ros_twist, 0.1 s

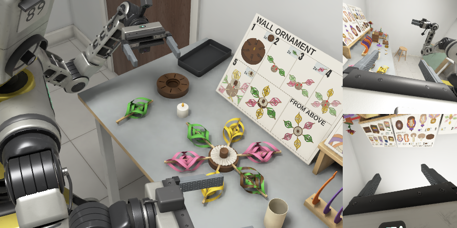R 327 -441 432, 99 -12 -7, 10 97 -22, 110. L 399 98 321, 3 -100 -7, -100 -4 6, 110. Base. Camera 113 -742 974, 26 67 -70, 93 -36 0

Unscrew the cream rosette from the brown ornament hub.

right_twist: {linear: {x: 0.000, y: 0.000, z: 0.000}, angular: {x: 0.00, y: 0.00, z: 0.00}}
right_gripper: {position: 0.110}
left_twist: {linear: {x: 0.000, y: 0.000, z: 0.000}, angular: {x: 0.00, y: 0.00, z: 0.00}}
left_gripper: {position: 0.110}
cmd_vel: {linear: {x: 0.229, y: 0.009}, angular: {z: 0.41}}
